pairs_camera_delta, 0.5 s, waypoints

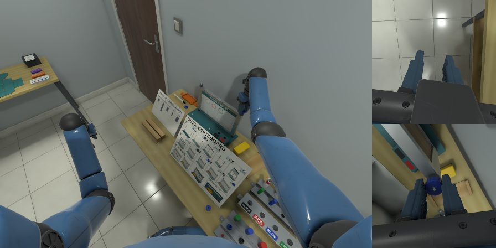R 317 -75 881, 0 62 78, 96 -21 17, 27. L -489 70 809, -24 33 91, 88 -33 35, 32. Base. Head 0 52. Camera 918, 0 -62 -78

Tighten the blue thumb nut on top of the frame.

R: position x=+2 y=+1 z=-1 rotation rx=+0.0 ry=-1.3 rz=-1.7 grip=+15 | L: position x=+0 y=+0 z=-1 | base forward=+0 left=+0 turn_left=+0.0 | head pan=+0.1 tilt=+0.1
